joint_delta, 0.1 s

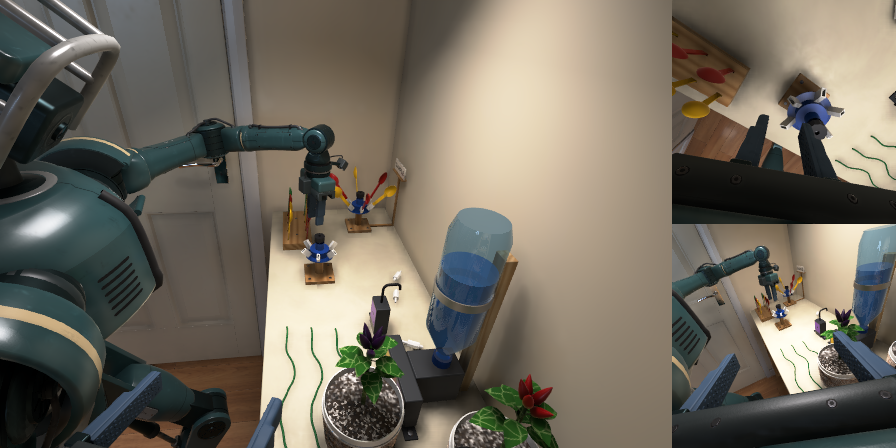R joints -10 37 71 140 -50 93 -21, 239 -285 318, 51 83 -24, 85 -52 2, 110. L joints 89 49 -82 88 93 -98 -131, 503 269 160, -5 -4 -100, 17 -98 3, 36. Torso joints 374. Base. Camera 277 -488 619, 30 80 -52, 94 -33 4

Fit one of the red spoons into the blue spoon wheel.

R500498500500499501499500 L501522493469519504595500 B500500500
